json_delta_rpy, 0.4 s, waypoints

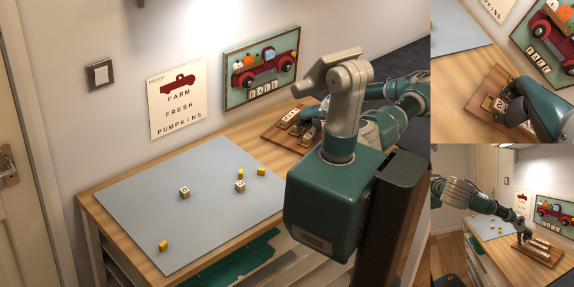R 388 -547 54, 1 -2 -100, 100 2 1, 22, tips 15 21 124, 15 73 126, 6 43 73, -10 39 64, -21 39 58. Base. Camera -325 937 1220, 48 -64 -60, -80 -61 0

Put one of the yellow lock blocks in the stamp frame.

{"arm": {"position": {"x": 6.9, "y": 71.2, "z": 33.1}, "rotation": {"roll": 0.5, "pitch": 0.2, "yaw": 14.1}, "grip": 0.24, "thumb": {"thumb_x": -0.2, "thumb_y": 0.1, "thumb_z": 0.0}, "index": {"index_x": 0.0, "index_y": -0.1, "index_z": 0.0}, "middle": {"middle_x": 0.0, "middle_y": 0.0, "middle_z": 1.0}, "ring": {"ring_x": 0.0, "ring_y": 1.0, "ring_z": 1.9}, "little": {"little_x": 0.5, "little_y": -0.3, "little_z": 1.0}}, "base": {"forward": 0.1, "left": -0.9, "turn_left": 0.0}}
